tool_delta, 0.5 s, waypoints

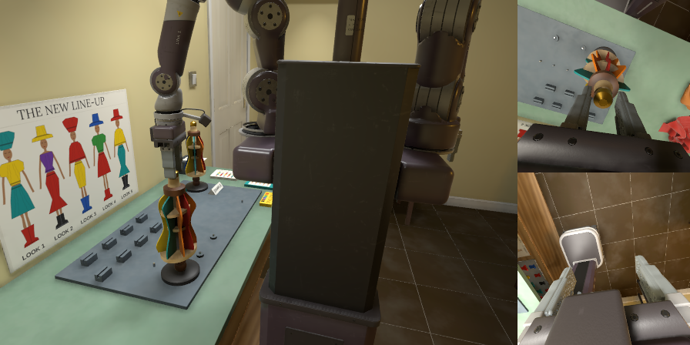R 533 271 907, 0 100 0, 96 0 -26, 94. L -214 284 759, 1 100 0, -10 0 -100, 37. Base. Camera 621, 1 35 94, 100 -2 0

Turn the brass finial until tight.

R500500500500500500500 L500500500500500367500 B500500500
